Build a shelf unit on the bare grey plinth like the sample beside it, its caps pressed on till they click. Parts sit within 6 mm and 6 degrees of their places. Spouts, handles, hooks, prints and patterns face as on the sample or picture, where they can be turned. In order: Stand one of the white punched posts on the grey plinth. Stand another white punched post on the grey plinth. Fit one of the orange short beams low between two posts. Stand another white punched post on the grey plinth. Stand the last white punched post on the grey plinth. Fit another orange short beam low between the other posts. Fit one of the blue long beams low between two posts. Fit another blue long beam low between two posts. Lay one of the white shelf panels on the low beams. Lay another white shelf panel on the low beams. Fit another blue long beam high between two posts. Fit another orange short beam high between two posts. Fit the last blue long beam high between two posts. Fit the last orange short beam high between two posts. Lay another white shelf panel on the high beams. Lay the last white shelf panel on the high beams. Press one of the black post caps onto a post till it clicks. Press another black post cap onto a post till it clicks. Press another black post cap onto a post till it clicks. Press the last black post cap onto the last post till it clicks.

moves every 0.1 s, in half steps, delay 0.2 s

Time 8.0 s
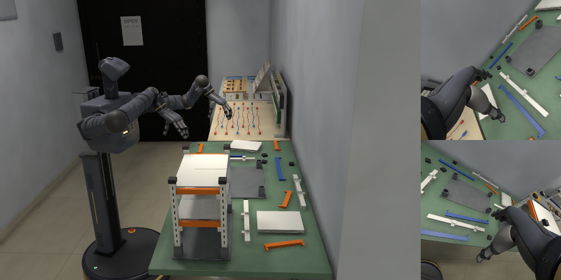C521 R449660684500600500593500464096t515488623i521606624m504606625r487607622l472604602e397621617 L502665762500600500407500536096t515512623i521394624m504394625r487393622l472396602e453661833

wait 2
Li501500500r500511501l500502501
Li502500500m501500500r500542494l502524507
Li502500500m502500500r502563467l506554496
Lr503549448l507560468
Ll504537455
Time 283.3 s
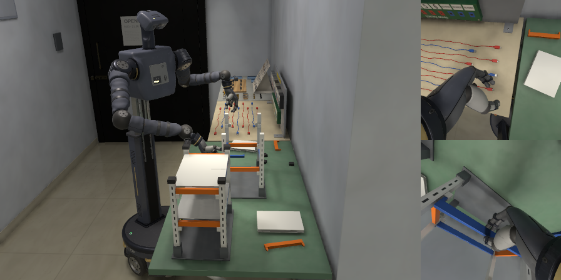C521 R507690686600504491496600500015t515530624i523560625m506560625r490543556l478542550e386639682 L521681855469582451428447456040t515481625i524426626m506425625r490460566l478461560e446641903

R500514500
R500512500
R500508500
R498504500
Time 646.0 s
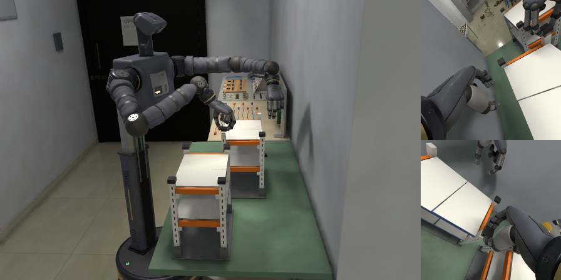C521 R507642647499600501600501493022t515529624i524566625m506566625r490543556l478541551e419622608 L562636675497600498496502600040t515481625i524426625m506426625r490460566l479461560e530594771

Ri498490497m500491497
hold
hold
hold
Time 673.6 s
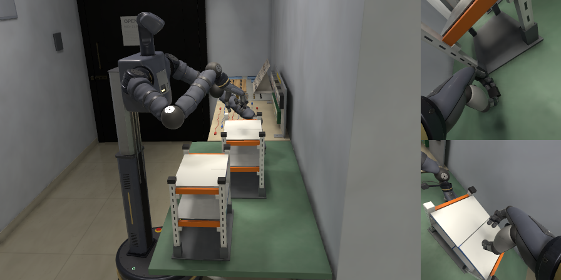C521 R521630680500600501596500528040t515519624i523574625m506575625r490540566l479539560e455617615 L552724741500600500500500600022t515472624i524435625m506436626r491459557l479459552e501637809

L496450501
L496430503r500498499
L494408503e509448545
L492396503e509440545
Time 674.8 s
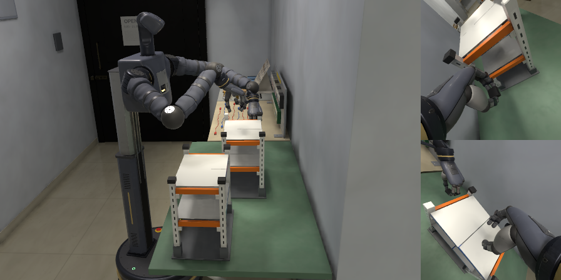C521 R521630681500600501596500528040t515519624i523574625m506575625r490540566l479539560e455617615 L545670742501600500499500600022t515472624i524435625m506436626r490457556l478458551e502609831

L435416472
L430426465500502500500
L427434459500504500500
L425444451500508502500
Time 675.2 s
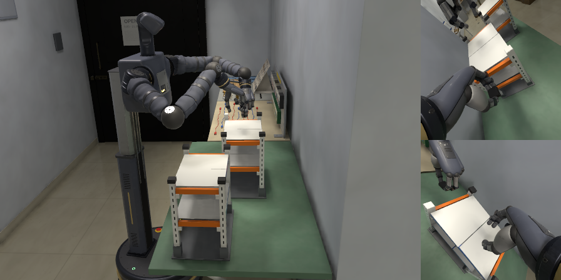C521 R521630681500600501596500528040t515519624i523574625m506575625r490540566l479539560e455617615 L532651737501600500500500600022t515472624i524435625m506436626r490457556l478458551e502600833

L426456445498512502500
L437474449499512504500t500482495l500500499
L457496462499510504500e516494473
L476508479
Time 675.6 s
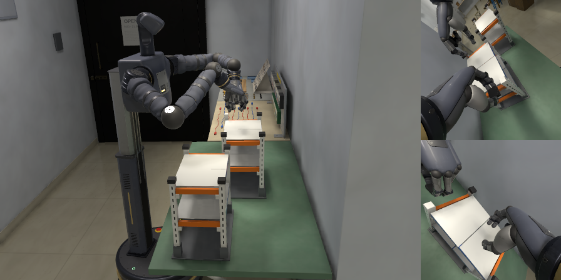C521 R521630680500600501596500528040t515519624i523574625m506575625r490540566l479539560e455617615 L515639726500600500507500600022t515472624i524435625m506436626r490457556l478458551e506597828

L491512493
L498510498
hold
hold
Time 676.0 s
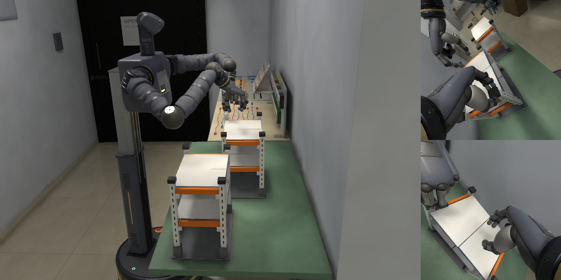C521 R521630680500600501596500528040t515519624i523574625m506575625r490540566l479539560e455617615 L512641723499600500509500600022t514473624i524436625m506436626r490457556l478459551e507597825

hold
hold
L500504500
L500508500
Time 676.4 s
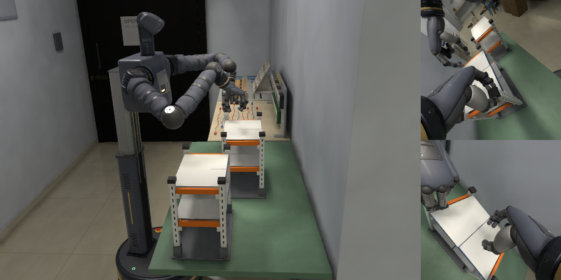C521 R521630680500600501596500528040t515519624i523574625m506575625r490540566l479539560e455617615 L512641723499600500509500600022t514473624i524436625m506436626r490457556l478459551e507597825

L500512498500500498500
L499514496
L498514498
L500514500
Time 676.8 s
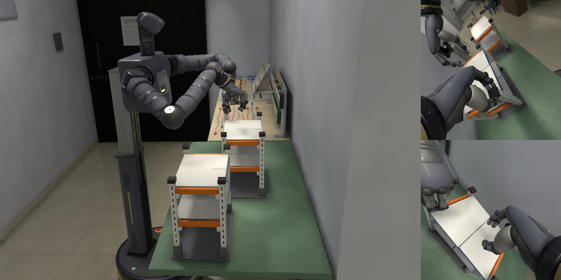C521 R521630681500600501596500528040t515519624i523574625m506575625r490540566l479539560e455617615 L512644722500600499509501600022t514473624i524436625m506436626r490457556l478459551e507598825

L500512500
L500510500
hold
hold
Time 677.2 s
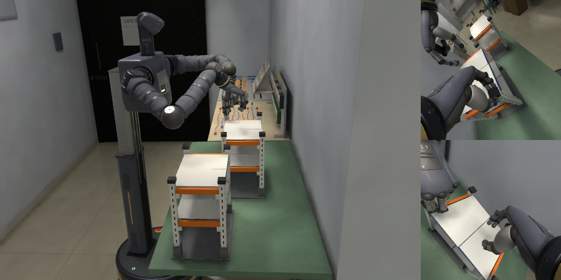C521 R521630681500600501596500528040t515519624i523574625m506575625r490540566l479539560e455617615 L512646722500600499509501600022t514473624i524436625m506436626r490457556l478459551e507599825

hold
L500502500t504469488i498515495m500516493r500500501l501500501
L500504500t507454475i497524490m499524487
L500506500t507452473i496525489m499525486
L500508500t507451471i495527488m497527485r500500499
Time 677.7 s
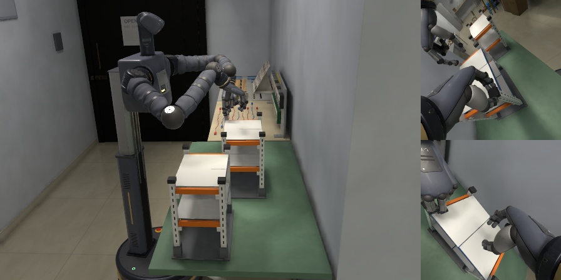C521 R521630680500600501596500528040t515519624i523574625m506575625r490540566l479539560e455617615 L512647722500600499509501600021t514472624i524436625m507436625r490457556l478459551e507600825

L500512500
L500518500i501528488
L500522502
L500528502t507452472i496526488m497526486
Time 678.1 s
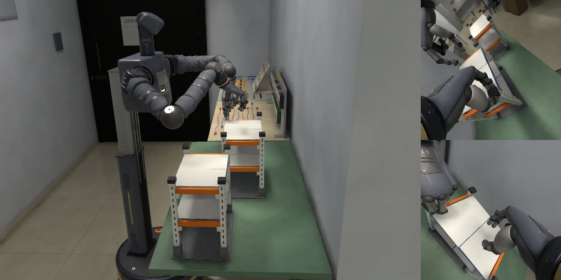C521 R521630681500600501596500528040t515519624i523574625m506575625r490540566l479539560e455617615 L512648722501600499509501600020t515471624i523436625m507436625r490457556l479459551e507600825

L500532502t507453473i496525489m497525487l500500499
L501536504t507454475i494523490m497524488
Lt506454476i491520492m497522489
Lt506455478i492519492m497522490
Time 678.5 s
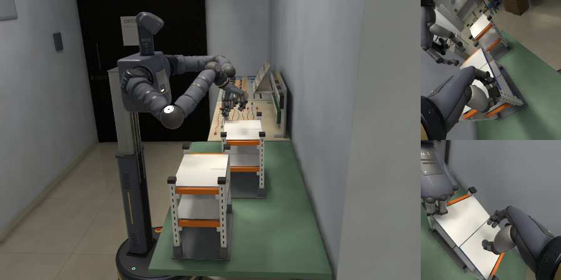C521 R521630681500600501596500528040t515519624i523574625m506575625r490540566l479539560e455617615 L512648722501600498509502600020t515473624i530439624m508438624r490457556l478459551e507601825

Lt508454476i494522491m498523489
Lt508452474m498524488
Li497524490
Lt510450472i499525489m499525487
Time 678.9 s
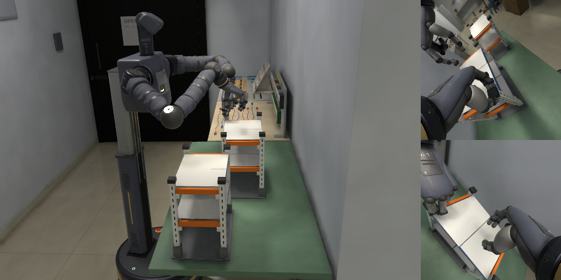C521 R520630681500600501596500528040t515519624i523574625m506575625r490540566l479539560e455617615 L511648722501600498509502600020t512472623i521437624m505437624r490457556l478459550e507601825

L503526504505498503500t510450471
L503516504505496503500i493523490
L500508502t508451473m497524488
L498502502500500502500t508452475i491520492m496523489
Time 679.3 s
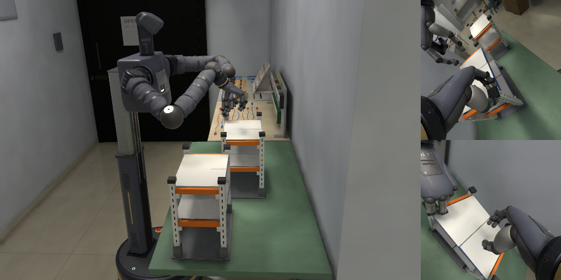C521 R521630681500600501596500528040t515519624i523574625m506575625r490540566l479539560e455617615 L512648722501600499507501600020t514473624i530439624m508437624r490457556l478459550e507600825

L498498502t508456478i488516494m497522490
L500496502t508462482i491511495m497522490
L502494500t511467486i494512495m495521490
Lt513471489i496511496m498520491
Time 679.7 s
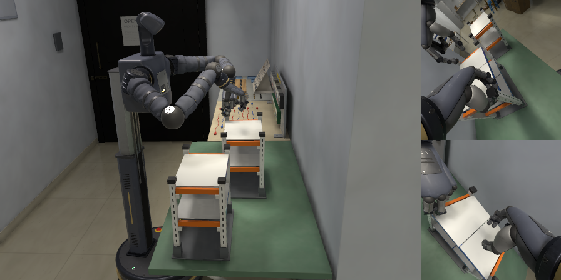C521 R521630681500600501596500528040t515519624i523574625m506575625r490540566l479539560e455617615 L511648722500600499507501600017t509470623i526441624m510434626r490457556l478459550e507600825

Li497509497m501522490
hold
Lt513471489
L504498499t507485496i498505498m500511496
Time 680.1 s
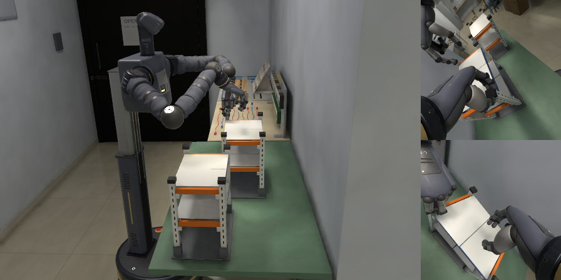C521 R521630681500600501596500528040t515519624i523574625m506575625r490540566l479539560e455617615 L511648722500600499508501600018t508470623i525441624m505434626r490457556l478459550e507600825

L504500499t499500500i500501500m501500500
Lt500501500i500498500m501499500
L506502499t501502500i500497500m500497500
Lt501503500i500496500m500497500
Lt503508500i500490500m500493499r500501502l500501501
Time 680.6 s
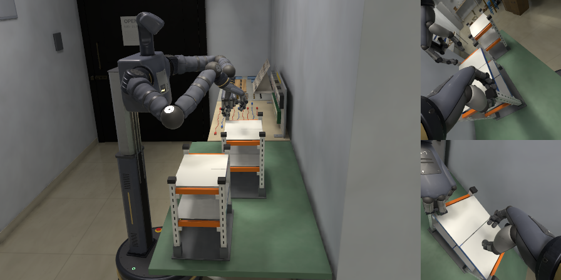C521 R521630681500600501596500528040t515519624i523574625m506575625r490540566l479539560e455617615 L511648722500600499508501600021t507472623i525440624m506432626r490457556l478459550e507601825

Lt504508500i500484501m500492499r500503503l500501503
Lt505505500i499483501m500496499r500502506l501502506
Lt504502501i497488501r500501504l500500504
Li498499500m500501500l500500502
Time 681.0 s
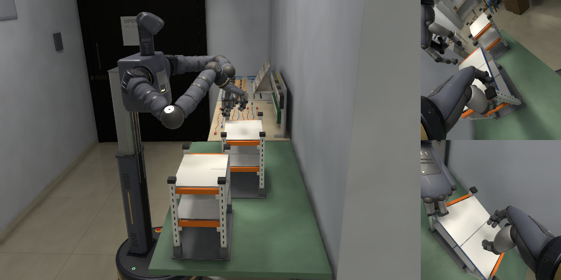C521 R521630681500600501596500528040t515519624i523574625m506575625r490540566l479539560e455617615 L511648722500600499507501600039t511480623i525428625m506425625r490459558l478460553e507601825

Li500504500r500500502l500500502
Lt501500500
Lr500500502
L498500500i500501500r500500502l500500502
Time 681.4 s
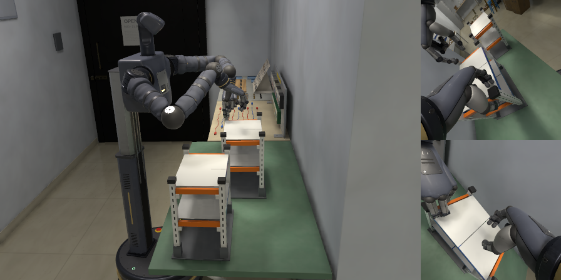C521 R521630681500600501596500528040t515519624i523574625m506575625r490540566l479539560e455617615 L512648722500600499507501600041t514481624i524425625m506425625r490459563l478460557e507600825

Lr500500502
Lr500500502
Ll501500501
hold
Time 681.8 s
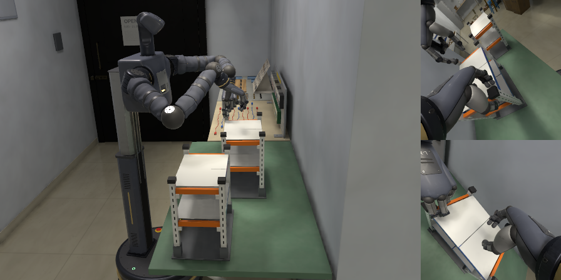C521 R521630680500600501596500528040t515519624i523574625m506575625r490540566l479539560e455617615 L511648722500600499507501600041t515481624i524426625m506425625r490460565l478460559e507600825

hold
L500496500
L502492500
L502484500
L502472500e502478500
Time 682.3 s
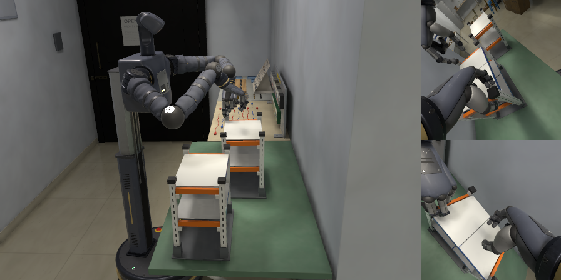C521 R521630680500600501596500528040t515519624i523574625m506575625r490540566l479539560e455617615 L512647722500600499507501600041t515481624i524426625m506425625r490459566l479460560e507600825

L502452502
L501434506502498502500
L490418512503496504500
L480410515501496506500
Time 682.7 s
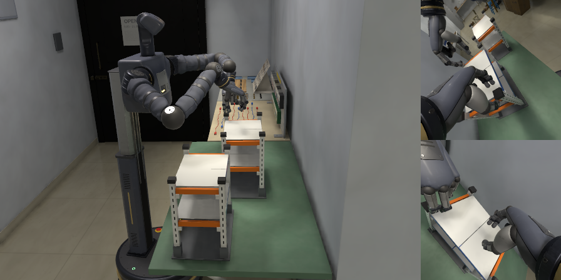C521 R521630680500600501596500528040t515519624i523574625m506575625r490540566l479539560e455618615 L512638723500600500507500600041t515481624i524426625m506425625r490459566l479460560e507595825

L476416516501498506500
L480430513501498506500
L487452510501498506500e495472505
L493470505e497482505
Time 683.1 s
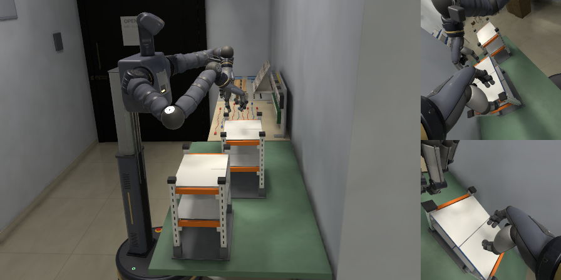C521 R521630681500600501596500528040t515519624i523574625m506575625r490540566l479539560e455618615 L507618726495600500504500600041t515481624i524426625m506425625r490459566l479460560e506588827

L496486503
hold
hold
hold
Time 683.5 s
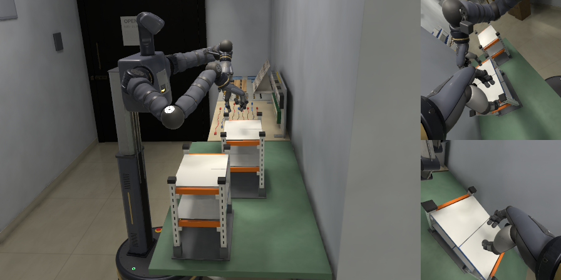C521 R521630681500600501596500528040t515519624i523574625m506575625r490540566l479539560e455617615 L507616727494600501504499600041t515481624i524426625m506425625r490459566l479460560e505585828

hold
L502500498
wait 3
L500500500
hold
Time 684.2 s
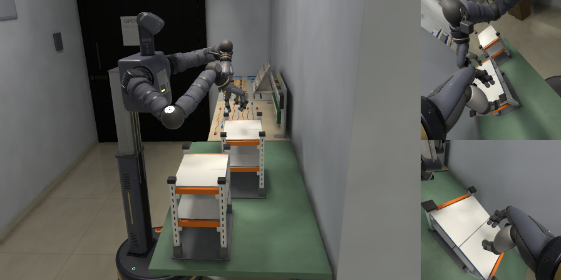C521 R521630680500600501596500528040t515519624i523574625m506575625r490540566l479539560e455617615 L507616726494600501504499600041t515481624i524426625m506425625r490459566l479460560e506585827

hold
hold
hold
hold
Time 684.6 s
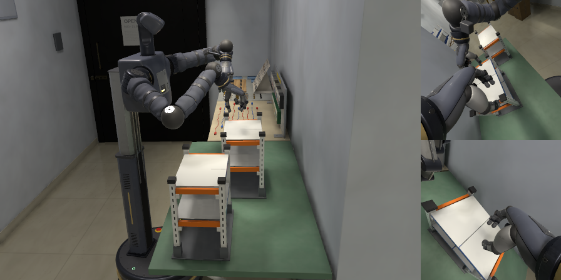C521 R521630681500600501596500528040t515519624i523574625m506575625r490540566l479539560e455617615 L507616726494600501504499600041t515481624i524426625m506425625r490459566l479460560e506585827

hold
hold
hold
hold
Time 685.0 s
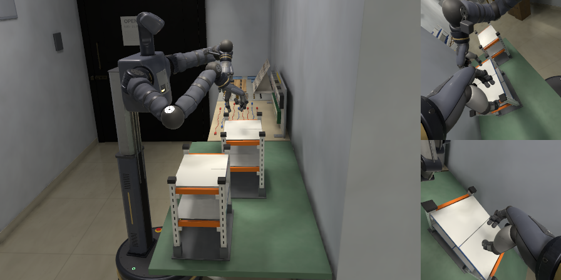C521 R521630680500600501596500528040t515519624i523574625m506575625r490540566l479539560e455617615 L507616726494600501504499600041t515481624i524426625m506425625r490459566l479460560e506585827

done
